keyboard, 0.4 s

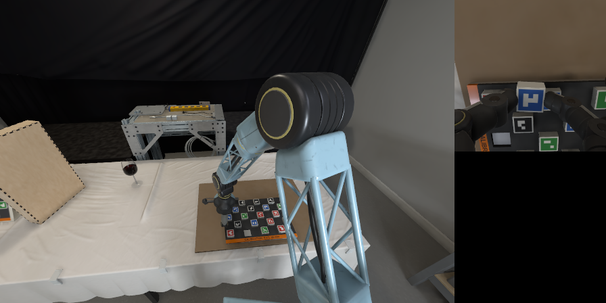R -14 761 487, -1 100 0, -1 0 100, 28, tips 0 -26 175, 30 96 176, 0 25 178, -30 102 174. Base. Head 5 35. Camera 1584, 0 58 82, 100 0 0

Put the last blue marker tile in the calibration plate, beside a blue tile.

> d54 s21 e39 x15 index 0 -2 1
